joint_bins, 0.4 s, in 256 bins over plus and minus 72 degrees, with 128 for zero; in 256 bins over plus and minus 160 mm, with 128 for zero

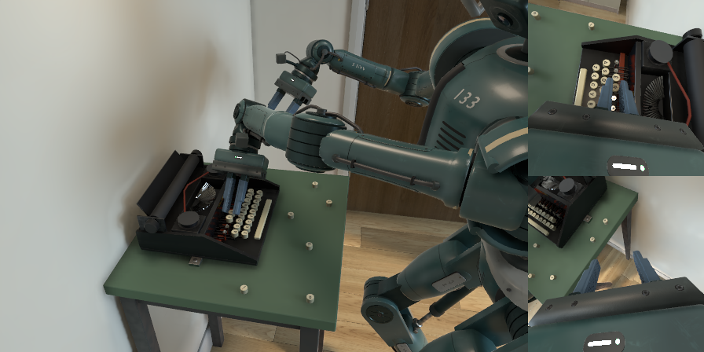R joints 15 53 -1 107 -101 75 -27, 492 -318 901, 49 48 -73, 71 -71 1, 60. L joints 88 -18 -116 42 -98 108 143, 518 26 860, 6 70 -71, 100 -8 1, 13. Torso joints 336. Base. Camera 282 700 1444, 19 -79 -58, -98 -22 -3

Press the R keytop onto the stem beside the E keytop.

128 128 128 128 128 128 128 138 129 128 128 128 128 128 128 64 128 128 128 128
